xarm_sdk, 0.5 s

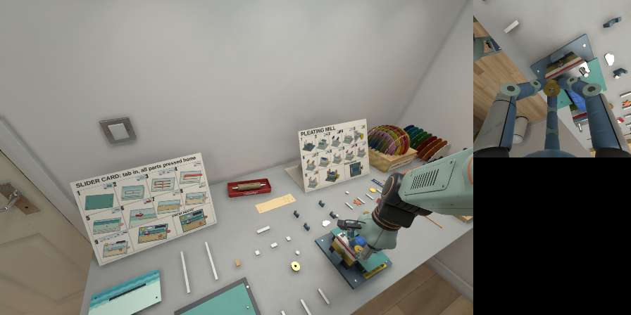R 286 -192 124, 1 0 -100, 74 -67 0, 21, tips 0 -19 146, 16 10 146, -15 9 146. Base. Camera 62 201 669, 79 -8 -60, -10 -100 0
arm.set_servo_cartesian([286.5, -191.8, 124.3, 179.7, -0.2, 47.7])
arm.set_gripper_position(125)
arm.move_thumb(0.0, -18.7, 146.1)
arm.move_index(16.1, 9.6, 146.0)
arm.move_middle(-15.2, 9.1, 146.1)
base.move(0.0, 0.0, 0.0)

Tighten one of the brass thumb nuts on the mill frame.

arm.set_servo_cartesian([286.5, -190.7, 125.3, 179.9, -0.6, -14.5])
arm.set_gripper_position(36)
arm.move_thumb(0.0, -3.8, 139.1)
arm.move_index(-0.3, 0.1, 136.7)
arm.move_middle(1.1, -4.1, 135.5)
base.move(0.0, 0.2, 0.0)
